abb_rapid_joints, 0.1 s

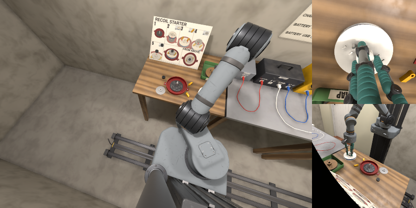R joints -38 60 42 107 -9 35 96, 524 -42 837, 0 0 -100, -80 60 0, 33. Torso joints 748. Base. Camera -2 187 1560, 41 13 -90, 29 -96 0
MoveAbsJ [-38.0,60.0,42.1,107.5,-9.4,35.1,96.1], vmax, fine, tool0;
g_MoveTo 33.5;
Set_torso [748.4];
Set_base [0.0,0.0,0.0];

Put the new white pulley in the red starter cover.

g_MoveTo 0.1;
Set_base [0.0,0.1,0.0];
